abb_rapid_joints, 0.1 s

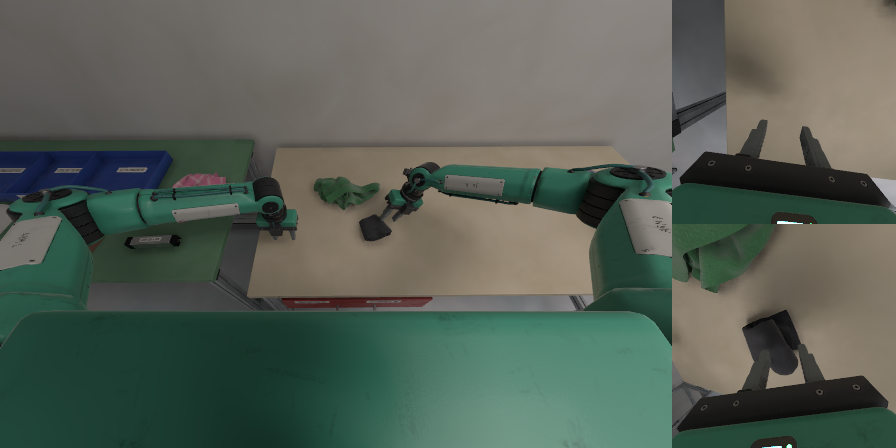R joints 74 42 -106 88 -83 52 -148, 584 -194 873, -6 33 -94, 13 -93 -33, 41. L joints 66 43 -94 110 65 -77 71, 489 170 902, 0 -1 -100, -1 -100 1, 49. Torso joints 770. Base. Head 0 57. Camera 126 -1 1547, 54 0 -84, 0 -100 0
T_ROB_R: MoveAbsJ [74.3,41.9,-106.1,87.9,-83.4,52.0,-147.8], vmax, fine, tool0;
T_ROB_R: g_MoveTo 41.0;
T_ROB_L: MoveAbsJ [65.6,42.6,-94.2,110.0,65.4,-76.7,70.5], vmax, fine, tool0;
T_ROB_L: g_MoveTo 48.7;
Set_torso [770.1];
Set_base [0.0,0.0,0.0];
Set_head [0.1,57.3];

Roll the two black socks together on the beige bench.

T_ROB_R: MoveAbsJ [79.2,41.0,-109.9,93.2,-91.7,55.5,-133.2], vmax, fine, tool0;
T_ROB_R: g_MoveTo 46.0;
Set_base [0.0,0.1,0.0];
Set_head [0.2,57.3];
